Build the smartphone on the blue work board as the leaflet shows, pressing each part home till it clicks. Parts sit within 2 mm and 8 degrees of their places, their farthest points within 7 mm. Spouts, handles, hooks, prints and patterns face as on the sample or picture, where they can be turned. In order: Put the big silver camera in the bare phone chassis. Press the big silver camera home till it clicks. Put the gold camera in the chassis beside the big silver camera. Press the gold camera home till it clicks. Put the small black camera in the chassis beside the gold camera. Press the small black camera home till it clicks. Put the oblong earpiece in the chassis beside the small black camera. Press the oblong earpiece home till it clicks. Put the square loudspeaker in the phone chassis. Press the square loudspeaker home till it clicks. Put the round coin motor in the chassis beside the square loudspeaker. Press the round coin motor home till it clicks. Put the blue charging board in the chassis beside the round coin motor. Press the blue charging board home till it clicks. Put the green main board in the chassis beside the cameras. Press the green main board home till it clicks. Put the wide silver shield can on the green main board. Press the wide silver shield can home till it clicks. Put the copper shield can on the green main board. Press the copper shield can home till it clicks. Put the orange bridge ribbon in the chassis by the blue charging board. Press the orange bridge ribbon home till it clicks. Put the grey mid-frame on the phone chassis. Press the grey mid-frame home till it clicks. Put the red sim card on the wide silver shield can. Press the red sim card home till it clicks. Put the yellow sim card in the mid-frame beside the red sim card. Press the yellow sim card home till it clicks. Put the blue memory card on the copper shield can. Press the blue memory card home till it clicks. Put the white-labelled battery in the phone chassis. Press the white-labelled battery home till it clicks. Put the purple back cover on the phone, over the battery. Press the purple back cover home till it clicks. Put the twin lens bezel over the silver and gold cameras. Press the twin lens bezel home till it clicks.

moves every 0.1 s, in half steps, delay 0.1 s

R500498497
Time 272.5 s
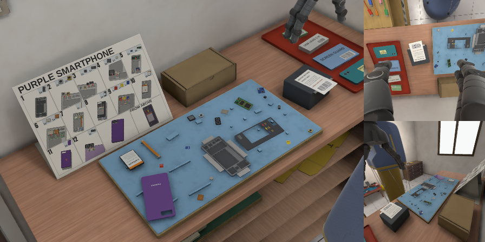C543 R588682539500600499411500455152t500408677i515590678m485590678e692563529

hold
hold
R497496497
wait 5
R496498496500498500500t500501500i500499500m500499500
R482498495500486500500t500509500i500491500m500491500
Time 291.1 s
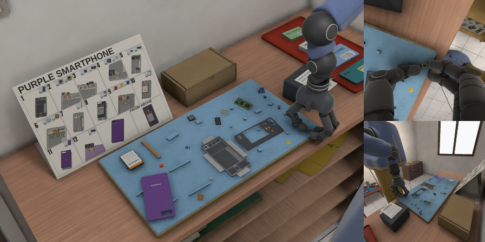C543 R583753501499600499579500439015t500481659i515518660m485518660e661619560

hold
Rt500504499i500496500m500496500
Rt500505499i500495500m500495500
Ri500495500m500495500
Rt500504500i500495500m500495500
Ri500495500m500495500
Rt500500501i500499500m500495500
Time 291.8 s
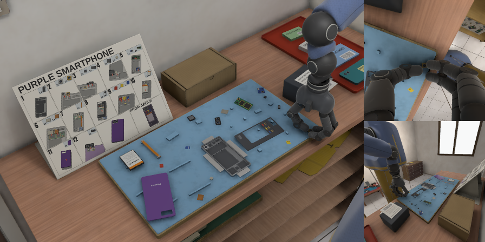C543 R583753501499600499579500439004t500486659i515513660m485512660e661619560

Rt500500499m500500499
Rt500502498i500498498m500500499
Rt500504497i500497498m500499498
Ri500496498m500498499
Rm500498499
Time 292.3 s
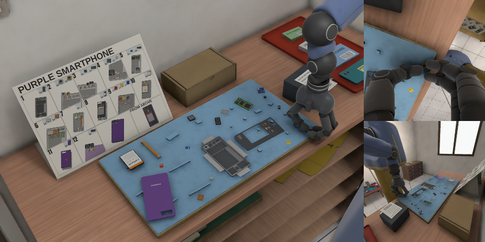C543 R583753501499600499579500439003t500486658i515512660m485510659e661619560

Rt500504498i500495497
Ri500494497
Rm500499500
hold
hold
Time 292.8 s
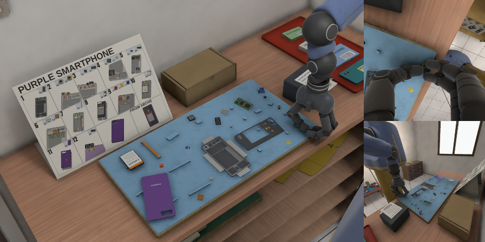C543 R583753501499600499579500439001t500486658i515513661m485507658e661619560

R500494497
R500490497
R500484497
R494478497
R472476494500504500500e475480499
R446476490501510499500
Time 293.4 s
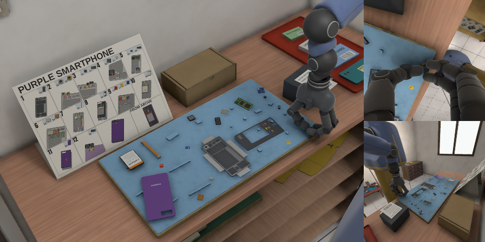C543 R582749501499600499579501439001t500486658i515513661m485507658e658616560

R421478489500514497500
R401482489500516500500
R397488487500518500500e402492496
R397492487500518500500e405494493
R396494486501518501500e408498491
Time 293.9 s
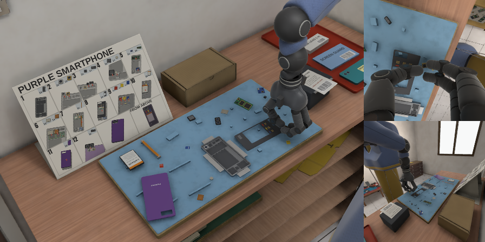C543 R558745498500600500569500428001t500486658i515513661m485507658e630612559

R396494486501518501500e410502486
R396496486501518501500e413506484
R396500486499518501500e420510482
R397502487499518501500e419512478
R398502489501518501500e419512475
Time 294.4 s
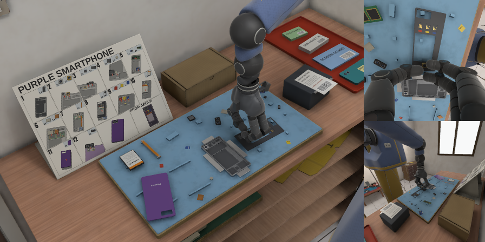C543 R528745495500600499555499417001t500486658i515513661m485507658e604613553

R404504486501518501500
R414508488501516501500
R437512491501510501500
R462512495501506501500
R485506495
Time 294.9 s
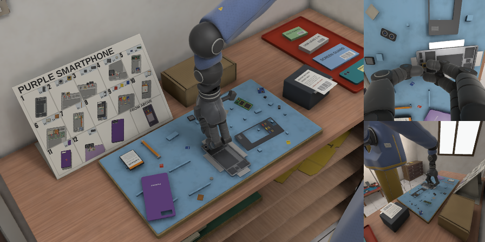C543 R506748492501600500543499410001t500486658i515513661m485507658e587617547

hold
R502498496500500503500
hold
R500500500
R500506500500498500500
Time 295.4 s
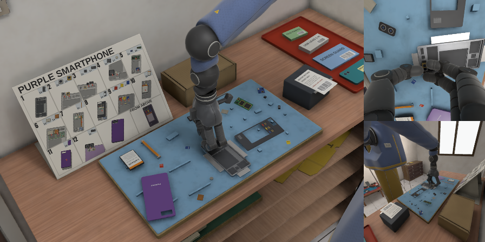C543 R505749492499600499543500409001t500486658i515513661m485507658e587618547

R500510497500496500500
R500510497
R500506497
hold
hold
